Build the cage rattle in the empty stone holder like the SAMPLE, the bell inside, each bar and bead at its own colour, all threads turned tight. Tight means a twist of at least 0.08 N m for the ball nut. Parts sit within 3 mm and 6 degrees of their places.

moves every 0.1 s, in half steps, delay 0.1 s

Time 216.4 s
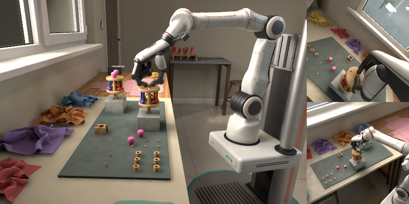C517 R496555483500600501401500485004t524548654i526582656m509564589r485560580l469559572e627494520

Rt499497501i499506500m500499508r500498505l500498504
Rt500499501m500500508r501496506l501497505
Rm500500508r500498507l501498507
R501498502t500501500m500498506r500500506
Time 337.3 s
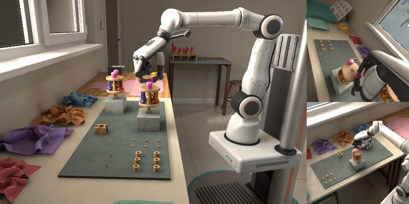C517 R496553491501600501413501451008t524544654i525585656m509562598r486557588l470557579e624493516

R503498501501556502500m500500496r500501496l500500497
R504500502501558502500m500500496r499501496l500501497
R503500501501558502500m500500496r499501496l500501497
R504500499503558501500m500501497l500501497
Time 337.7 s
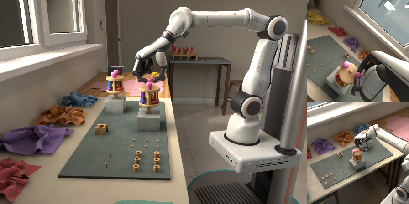C517 R497552491501600500400501492008t524544654i526585657m509561593r486558583l470558575e630494519

R504500499503562501500m500501497r500502498l500501498
R503498501503568501500
R503498501503570501500t502505498m500502499r500502499
R502500499502572499500
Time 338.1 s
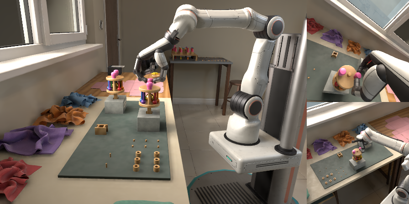C517 R497552491500600500408500539009t524544655i526585657m509563589r486560580l469559573e627494521

R502500499503572498500
R502500499503568498500
R502498499501554497500
R502498499501536497500t500503499i500497499
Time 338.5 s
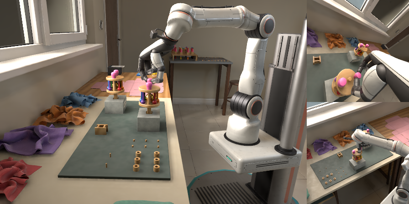C517 R498552491499600500439499579009t525544654i526585657m509564589r486561580l469559572e615493517

Rt500501500i500499500
Rt500499500i500501500
R501500502t500499500i500501500
Rt500498500i500502500
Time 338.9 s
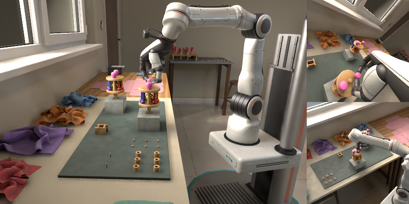C517 R498552491500600501448499585011t524543655i525586657m509564589r486561580l469559572e610493514

Rt500497500i500503500
Rt500494500i499508499m500499504r500499502l500499502
Rt500497500m500499508r500498506l500500504
Rm500499508r500498505l500498505
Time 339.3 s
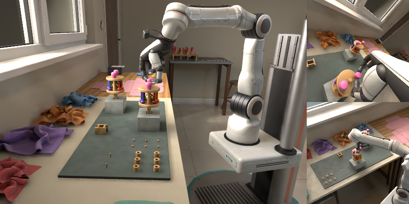C517 R498552491500600501447499585019t524538655i525593657m509563592r486560581l469559574e610493514

R501500502500488500500t500501500i500501500m499500508r500498509l501497508
R499498503500450500500m499499507
R498498504500418500500m500499506r500499506l501500502
R499496503498412501500m500500503l501500502
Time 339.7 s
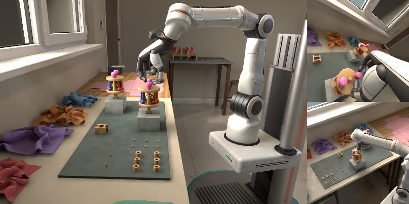C517 R497553491501600501429500570019t524538655i524595656m509562603r486557591l469556582e614493516

R499496503497418502500m500500502r500500502
R499496503497426502500
R499496503498434504500l500500501
R498498501498438504500
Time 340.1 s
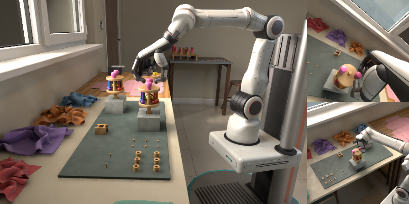C517 R497553491502600502402502518018t524539655i524595656m509562605r486557594l470556584e627494521

R498498501497442502500
R498498501497444502500
R498496501497444502500
R498496501498444501500
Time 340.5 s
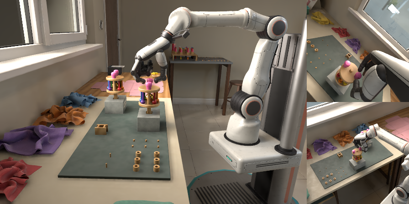C517 R497553491501600502403501475018t524539655i524595656m509562605r486557594l470556584e629494518

R498498501498442501500
R499498498498440501500
R499498498497438499500
R499498498497438499500t500501500i500498500
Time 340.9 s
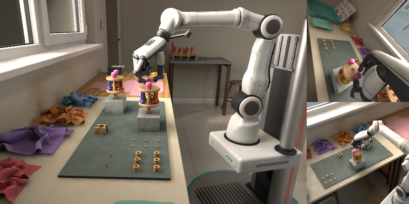C517 R496552491499600502423501436018t524539655i524595656m509562605r486557594l470556584e624493516

R498500501497460499500t500505500i500495500
hold
Ri500495500
R501500502499502498500t500502500i501495500
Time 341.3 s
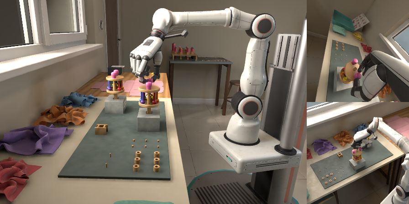C517 R496553491499600501441500420012t524543655i525591657m509562605r486557594l470556584e615493516

R501500502499504498500i501495500
R501498502500506500500t500502500i501495500
R501498502500520500500t500499499i500499499
R503500501500538500500t500502498i500497498m500500498r500500498l501500499
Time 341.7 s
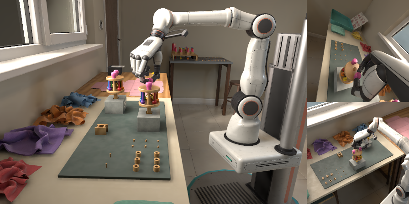C517 R496553491500600501437500422009t524544655i526586657m509562605r486557594l470556584e616493516

R503498501500552500500t501504498i501496498m500499495r500500496l501501496
R503498501501558502500i500496498r500500496
R504498502501560502500t501506498i500495498m500500495r500500496l501501496
R504498502501560502500t501505499m500500495r500500496l500501497
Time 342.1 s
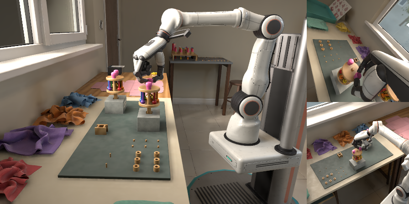C517 R496553491501600501412501452008t524544654i525586656m509561600r486557590l470557580e624494516

R503498501501558502500m500500496r500500496l500501497
R503498501503556501500m500500496r499501496l500501497
R503498501503558501500m500500496r499501496l500501497
R503498501503560501500m500500496r500501496l500501497
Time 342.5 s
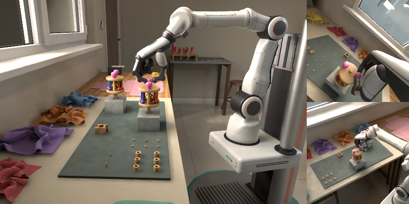C517 R497553491501600500400501493007t524545654i525586656m509561594r486558584l470558576e630495519

R503498501503564501500m500501497r500501497l500501497
R503498501503568501500
R502498499503570501500m500502498r499502498
R502498499502572499500
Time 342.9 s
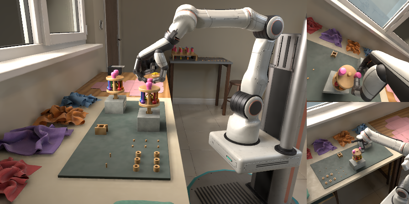C517 R497552491500600500409500540008t525545654i525586656m509562591r486559581l469560573e627494521

R502498499502572499500
R502498499502568499500r500502499
R502498499502552499500
R500498500502536496500
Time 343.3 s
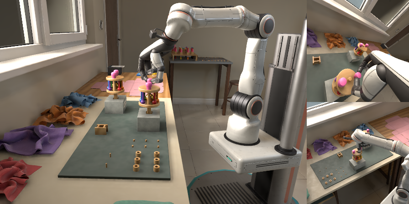C517 R497552491499600500440499580009t525545654i525586656m509564590r486561579l469560573e615493517

R501498502502518496500
Rt500503499i500497499
Rt500501500i500499500
R501498502500496500500t500499500i500501500
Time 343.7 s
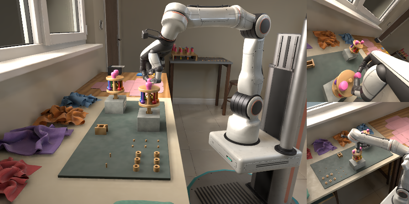C517 R498552491500600501450499586009t524544655i525586657m509564590r486561579l469560572e609493514

Rt500498500i500502500
R501500502500482500500t500498500
R499500503499444498500t500497500i500502500
R499498503499416498500t500495500i499506500m500499505r500498503l501498503
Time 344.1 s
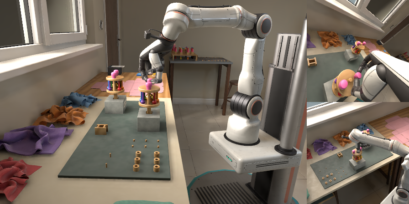C517 R497553491501600501439499580012t524542655i525588657m509564590r486561579l469560572e611493515

R499496503498412501500t500497500m500498510r500499505l500498504
R499498503498418504500m500498510r500496506l501497508
R499498503498426504500m500500508r500498508l500499505
R501498502497434502500m500501506r500500505l500500504
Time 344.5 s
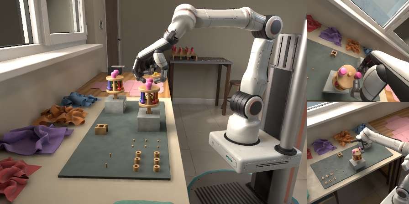C517 R497553491502600502404501529018t524539655i524594657m509561600r486558586l469556579e625494521

R498498501497440502500r500501505l501500502
R498498501497442502500m500500502r500500503l501500502
R498496501497442502500r500500503l501500502
R498496501497444502500m500500501r500499502l500499502
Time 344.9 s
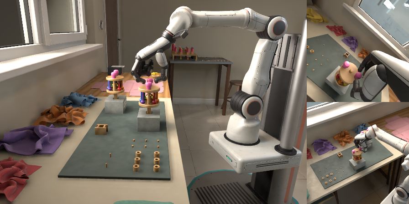C517 R497553491501600502401501484018t524539655i524594657m509562605r486558592l470557582e630494519

R498498501497444502500
R498500501498442501500
R498500501498440501500l501500501
R497498499497438499500
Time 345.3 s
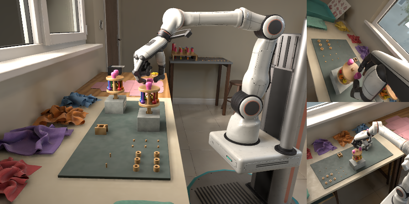C517 R496552491500600502417501444018t524539655i524594657m509562605r486557594l469555584e626494516

R499498498497440499500t500502500i500497500
R500500500497462499500t500505500i501494500
hold
R501500502499500498500t500503500i501494499
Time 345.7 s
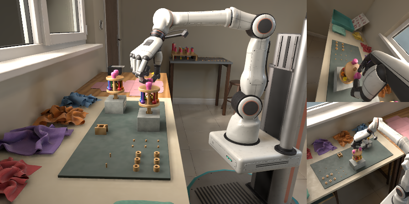C517 R496553491499600501441500419013t524542655i525590657m509562605r486557594l470556585e616493516

R501500502501504497500t500502500i501494500
Rt500497500i500498500
R500500500500506500500t500499499i500498499m500500499r500500499l500500499
R501500502498522501500t500503498i500497497m500500496r500500496l500500496
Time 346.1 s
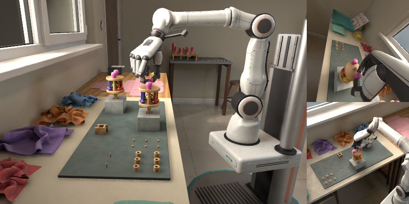C517 R496553491500600501439501421011t524542655i525586657m509562605r486557594l470556585e615493516

R501498502500542500500i501496497m500499495l501500496
R504496502501554502500t501506499i501494498m500500495r500500496l501501496
R504498502501558502500m500500495r500500496l501501496
R504498502501558502500m500500496r500500496
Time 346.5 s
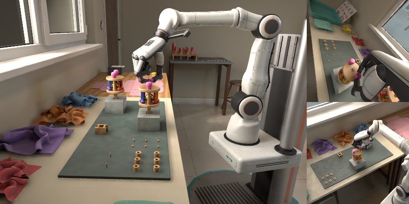C517 R496553491500600501417501444009t524543654i526585656m509562599r486557589l470556580e622493516

R503498501501560502500m500500496r500501496l500501497
R504498499501558502500m500500496r500501496l500501497
R504498499501556502500m500500496r499501496l500501497
R503500501503556501500m500501496r499501497l500501497
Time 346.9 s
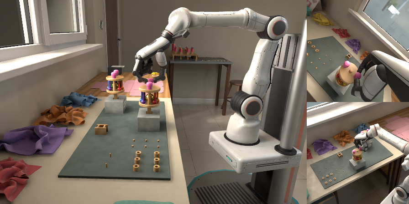C517 R497552491501600500401501484009t524543655i525585656m509562594r486558583l470558575e630494518

R503500501503560501500
R503500501503566501500m500502498r500502498l500501498
R503498501503568501500
R503498501502570499500
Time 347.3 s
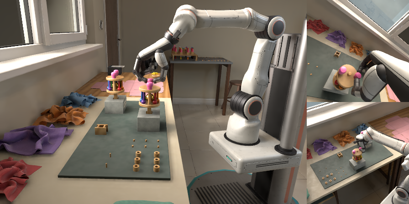C517 R497552491500600500405500530009t524543655i525585656m509564590r486559580l469559573e628494521

R502500499502570499500t501505498m500500499r499502499
R502500499502572499500
R502498499503566498500
R502498499503552498500
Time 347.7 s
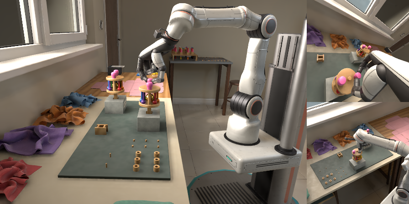C517 R498552491499600500433500574010t524543655i525585656m509564589r485561579l469559572e618493518

R500500500501532497500t500503499i500497499
Rt500501500i500499500
Rt500499500i500501500
Rt500498500i500502500
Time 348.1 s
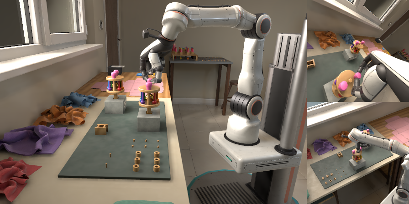C517 R497552491500600500449500586010t524543655i525585657m509564589r485561579l469559572e610493514

Rt500498500i500502500
Rt500497500i500503500
Rt500495500i499507500m500499505r500499502l500499502
Rt500498500m500498510r500497509l501497508
Rm500497511r500499507l501498505
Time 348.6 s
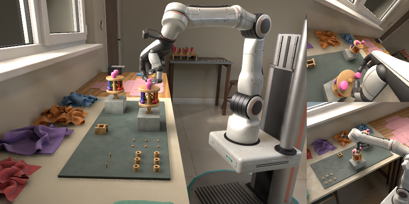C517 R498552491501600500448500586018t523538655i525592657m509563592r485560581l468558574e610493514

R501498502500496500500m500500509r500499503l502497505
R501498502500462500500m500501506r500500503l501498504
R499498503500424500500
R499496503499412503500m500500502r500500503l501500503
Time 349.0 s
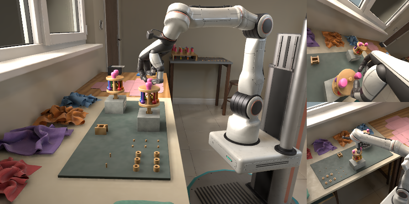C517 R497553491501600501433500574018t524538655i524594657m509562604r486558589l470555581e613493516

R499496503499414503500r500500503l501500502
R500496500497420502500r500500503l500501502
R500498500497430502500r500499502
R499498503498438504500r500499502
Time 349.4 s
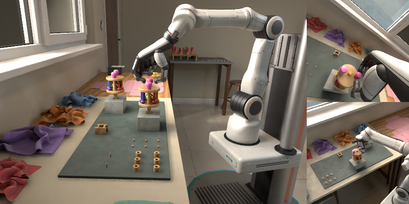C517 R497552491502600502402501521018t524538655i524594657m509562605r486558592l470555584e626494521

R499498503498442504500
R498496501497444502500
R498496501497444502500
R498498501498444501500
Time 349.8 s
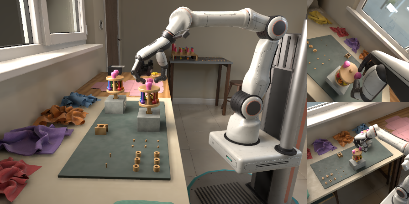C517 R497552491500600502403501477018t524538655i524594657m509562605r486557594l469555584e630494519

R498498501498444501500
R497498499497442499500
R499498498497440499500
R499500498497438499500
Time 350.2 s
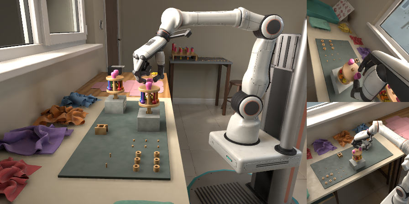C517 R496552491499600502421501439018t524538655i524594657m509562605r486557594l469555584e624493516

R500500500497452499500t501505500i501495500
hold
Ri501495500
R501500502499504498500t500502500i500495500
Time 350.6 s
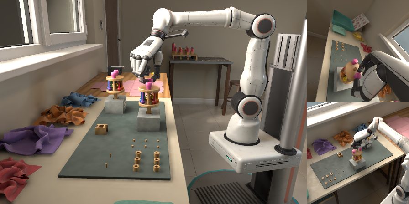C517 R496552491499600501440500420012t524543655i525590657m509562605r486557594l469555584e616493516

Ri500495500
R501498502500504500500t500502500i500494500
R501498502500514500500t500500499i500498499r500500499
R501500502500534500500t501502498i501497497m500500497r500500497l501501498
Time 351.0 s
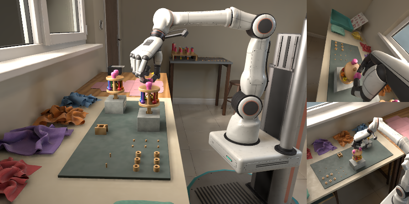C517 R496552491499600501437500422009t524543655i525586658m509562605r486557594l469555584e616493515

R503500501500548500500t501504498i501496497m500499495r500500496l501501496
R503498501501554502500r500500496
R504498502501558502500t501506499i501495499m500500495r500500496l501501496
R504498502501558502500m500500495r500500496l501501497
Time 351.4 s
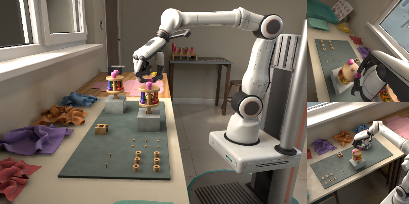C517 R496553491500600501414501449008t524544654i525585656m509561600r486557589l470556580e624493516

R503498501501556502500m500500496r500501496l500501497
R503498501501556502500m500500496r500501496l500501497
R503498501503556501500m500500496r500501496l500501497
R503500501503556501500m500500496r500501496l500501497
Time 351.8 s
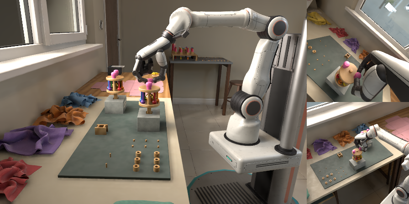C517 R497552491500600500401500489007t524545655i526585657m509561594r486558584l470558576e630495519

R504500499502562499500m500501497l500501497
R503498501502568499500m500502498r499502498
R502498499503570501500
R502500499503572501500m500502499r499502498
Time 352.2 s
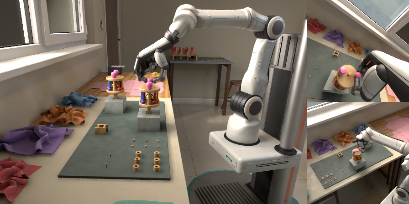C517 R497552491500600500406500535008t524545655i526585657m509563590r486560580l469559573e628494521

R502498499502572499500
R502498499502570499500
R502500499503558498500
R502500499502544496500
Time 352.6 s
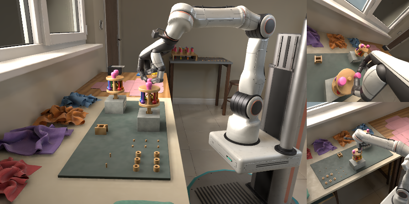C517 R497552491499600500436499577009t524545655i526585657m509564589r485561579l469559572e616493518

R502500499501528497500
R500498500501512497500t501504498
Rt500502499i500498499
R501500502500496500500t500499500i500501500
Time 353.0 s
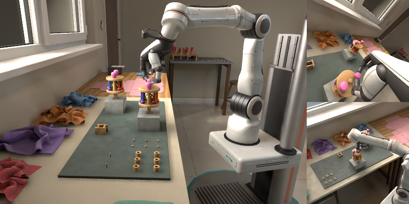C517 R497552491500600501451499587009t524544655i526585657m509564589r485561579l469559572e609493514

R503500501500494500500t500499500
R503498501500494500500t500498500i500502500
R499500503500464500500t500498500i500502500
R499500503499426498500t500496500i499505500m500500501r500500501l500500501
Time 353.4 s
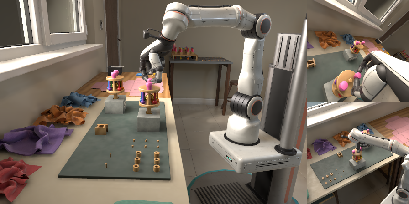C517 R497552490500600501445499584012t524542655i526588657m509564589r485561579l469559572e610493514

R501496504498410501500t500495500i499507499m500499507r500499502l500499502
R499496503498414504500t500497500m500499508r500497509l501497507
R499498503498420504500t500499500m500500508r500498506l501498504
R498498501497430502500t500501500m499499508l501498507
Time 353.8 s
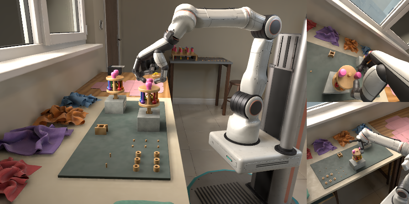C517 R497553491501600502406501535020t524538655i525595656m509563597r486558586l469557577e624494520

R498496501497438502500t500501500m499499507r501498505l501499506
R499496503498444504500
R499498503498444504500m500500502r500499504
R498498501498444501500r500501502l501500501
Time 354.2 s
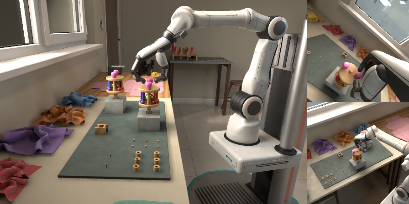C517 R497552491500600502401501490019t524539655i525595656m508562604r486556591l470556584e630495520

R498498501498444501500r500501502
R498498501498442501500
R498498501497440499500
R497498499497440499500
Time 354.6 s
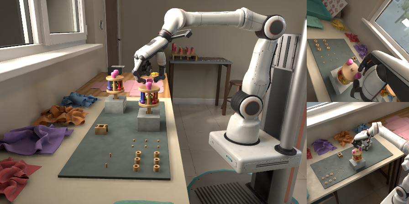C517 R497552491500600502414501449019t524539655i525595656m509562605r486557593l470556584e627494517

R497500499497438499500
R500500500497450499500t500505500i500495500
hold
Ri500495500
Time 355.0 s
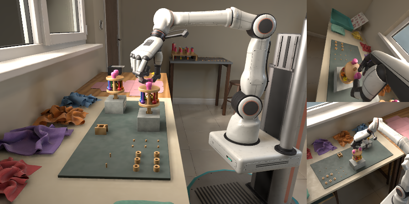C517 R496553491499600501440500420015t524541655i525593657m509562605r486557593l470556584e616493515

Ri500495500
R501500502500504500500t500501500i500495500
R501500502500504500500t500502500i501495500
R501498502500512500500t500499500i500499500
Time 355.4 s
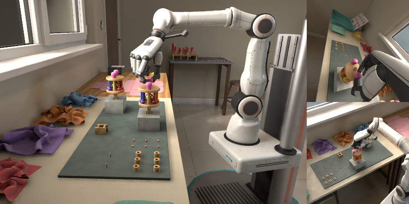C517 R496553491499600501439500421010t524544655i525588657m509562605r486557593l470556584e616493515

R501498502500532500500t500501499i500498499m500500499r499500499l500500499
R503498501500548500500t501504498i501496498m500500495r500500496l500500496
R503498501500556500500i501495497r500500496l501500496
R501498502501558502500t501506498i501494498m500500495r500500496l501501496
